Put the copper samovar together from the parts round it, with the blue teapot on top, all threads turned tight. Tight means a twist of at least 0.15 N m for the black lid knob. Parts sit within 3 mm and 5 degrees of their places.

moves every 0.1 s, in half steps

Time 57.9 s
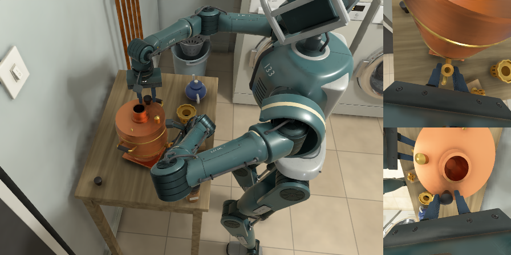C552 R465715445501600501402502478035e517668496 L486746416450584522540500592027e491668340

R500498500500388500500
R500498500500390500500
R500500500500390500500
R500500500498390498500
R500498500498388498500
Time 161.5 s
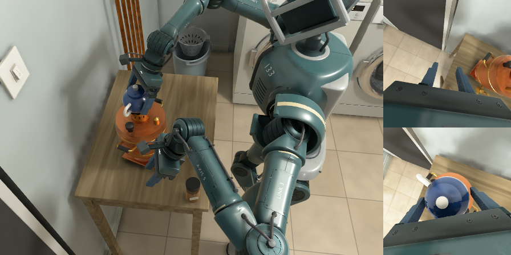C552 R458699429461590480454500589109e521644502 L474700360451587494488500599044e536663298

hold
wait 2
R502486500
R504470502
R508448504
R514432506
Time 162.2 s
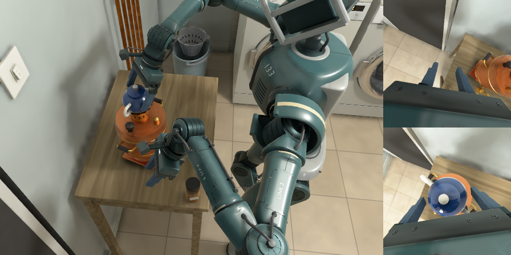C552 R459693429461590479454500589109e522642503 L474700360451587494488500599044e536663298

R526418511
R539418517
R559440526
R579468532
R583488535
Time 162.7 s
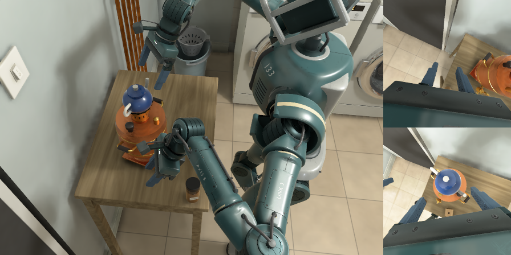C552 R472675435460589479454500589109e529632512 L474700360451587494488500599044e536663298

R573498530
R553502522
R536502515e519490521
R518502507
hold
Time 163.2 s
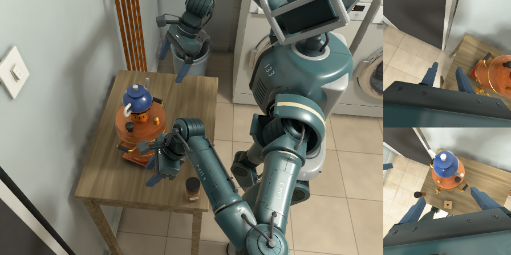C552 R485675440460589479454500589109e536630520 L474700360451587494488500599044e536663298

hold
hold
hold
hold
hold
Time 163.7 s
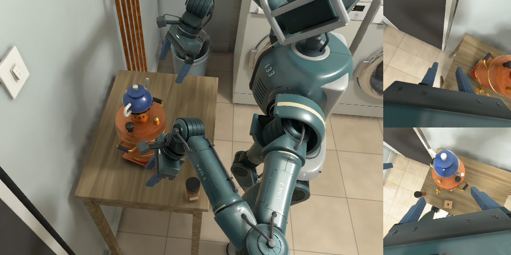C552 R485675440461590479454501589109e536630520 L474700360451587494488500599044e536663298

hold
hold
hold
hold
hold
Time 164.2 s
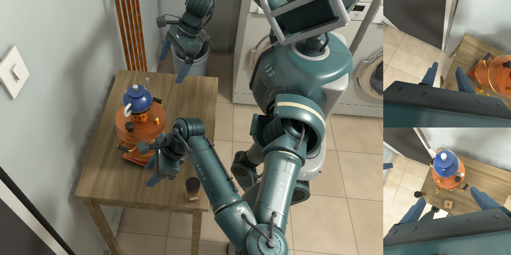C552 R485675440461590479454501589109e536630520 L474700360451587494488500599044e536663298

done
